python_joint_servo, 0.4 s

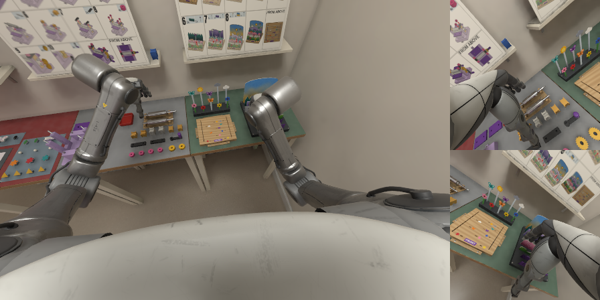R joints 21 13 -23 133 3 -114 32, 534 -174 207, 0 0 -100, 100 0 0, 104, tips 9 -10 133, 25 112 135, 7 113 135, -11 113 131. L joints 30 35 -18 119 27 -100 38, 637 274 235, 0 0 -100, -100 0 0, 104, tips 9 10 133, 25 -112 135, 7 -113 135, -11 -113 131. Torso joints 820. Base. Camera 122 -6 682, 50 -5 -86, -11 -99 0
right.servo_j([0.371, 0.223, -0.396, 2.317, 0.044, -1.984, 0.557])
right.gripper.move(0.104)
right.move_thumb(0.009, -0.010, 0.133)
right.move_index(0.025, 0.112, 0.135)
right.move_middle(0.007, 0.113, 0.135)
right.move_ring(-0.011, 0.113, 0.131)
left.servo_j([0.531, 0.602, -0.306, 2.079, 0.471, -1.738, 0.657])
left.gripper.move(0.104)
left.move_thumb(0.009, 0.010, 0.133)
left.move_index(0.025, -0.112, 0.135)
left.move_middle(0.007, -0.113, 0.135)
left.move_ring(-0.011, -0.113, 0.131)
torso.move(0.820)
base.move(0.000, 0.000, 0.000)

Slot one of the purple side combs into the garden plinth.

right.servo_j([0.383, 0.222, -0.393, 2.321, 0.049, -2.000, 0.560])
left.servo_j([0.539, 0.604, -0.305, 2.081, 0.477, -1.747, 0.660])
torso.move(0.777)
